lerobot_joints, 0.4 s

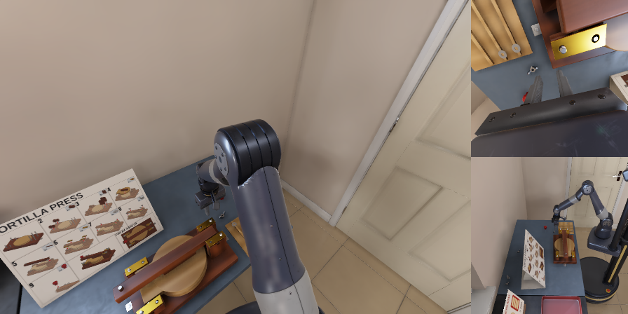R joints -13 41 89 1 48 -11, 512 111 914, 4 2 -100, -39 92 1, 30. Torso joints 527. Base. Camera 25 133 1566, 76 -20 -61, -25 -97 0
{"j1.pos": -13.3, "j2.pos": 41.1, "j3.pos": 88.8, "j4.pos": 1.1, "j5.pos": 47.7, "j6.pos": -10.5, "grip.pos": 28, "t1.pos": 527.3, "forward.pos": 0.0, "left.pos": 0.0, "turn_left.pos": 0.0}

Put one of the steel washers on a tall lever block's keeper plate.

{"j1.pos": -3.9, "j2.pos": 42.4, "j3.pos": 95.0, "j4.pos": 0.6, "j5.pos": 42.2, "j6.pos": -19.7, "grip.pos": 28, "t1.pos": 527.2, "forward.pos": 0.2, "left.pos": -0.2, "turn_left.pos": 0.0}
